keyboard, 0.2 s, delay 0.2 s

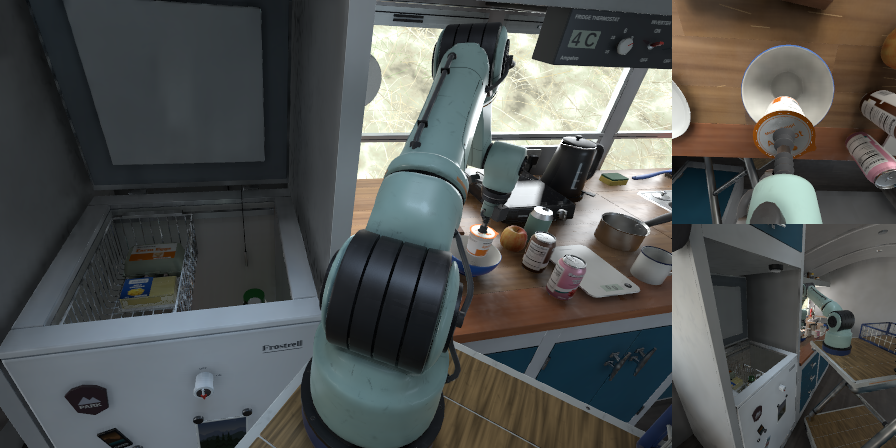R 423 523 834, 0 100 1, 87 -1 49, 0. Camera 1423, 4 53 84, 100 -7 0

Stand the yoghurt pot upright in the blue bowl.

> d1 f15 w9
